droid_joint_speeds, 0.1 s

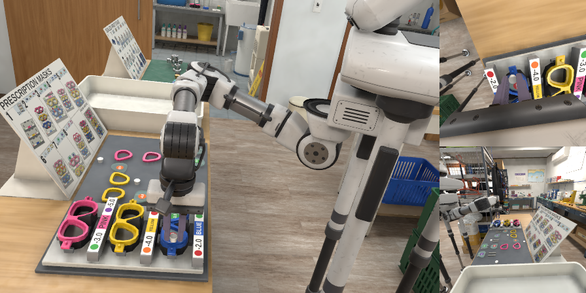R joints 4 106 -84 115 -73 89 0, 485 356 94, 0 -1 -100, 93 37 0, 17. Torso joints 593. Base. Camera 252 901 619, 25 -85 -46, -94 -33 11

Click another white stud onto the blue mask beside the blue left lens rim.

[-0.03, -0.02, -0.04, -0.03, -0.04, -0.02, -0.01, 0.92, 0.000, 0.000, 0.000, 0.00]
